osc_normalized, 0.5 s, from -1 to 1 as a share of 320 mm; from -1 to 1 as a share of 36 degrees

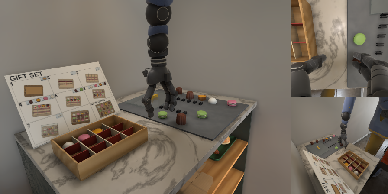R 121 -772 949, 1 0 -100, -88 -48 0, 79, tips 0 -52 176, 15 50 178, -15 50 178. Base. Camera 308 -107 1225, -18 -94 -30, -98 21 -6

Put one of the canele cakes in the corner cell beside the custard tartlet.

[-0.258, -0.002, -0.007, 0.006, -0.004, -0.028, -0.04, 0.000, 0.000, 0.000, 0.000, 0.000, 0.000, 0.000, 0.000, 0.000, 0.000, 0.000, 0.000]
